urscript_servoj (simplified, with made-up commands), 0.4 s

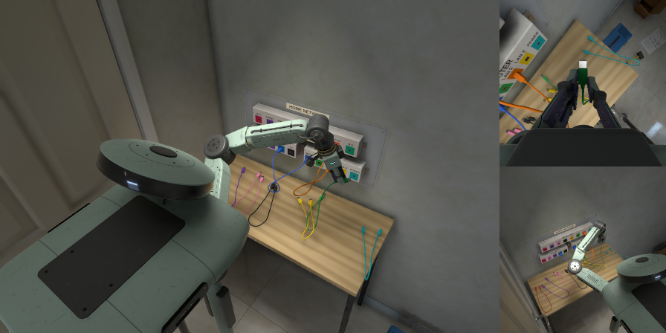R joints -38 109 68 101 -108 -85 -18, 714 -202 289, 23 -31 -92, -78 -63 2, 15. Torso joints 588. Base. Camera -167 -499 1123, 59 48 -65, 59 -81 -6
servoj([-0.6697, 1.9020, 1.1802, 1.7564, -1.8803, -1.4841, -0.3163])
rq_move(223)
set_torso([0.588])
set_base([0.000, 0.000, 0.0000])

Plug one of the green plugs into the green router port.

servoj([-0.6784, 1.9344, 0.9730, 1.7023, -1.9039, -1.4115, -0.2388])
rq_move(255)
set_base([0.000, 0.000, 0.0003])
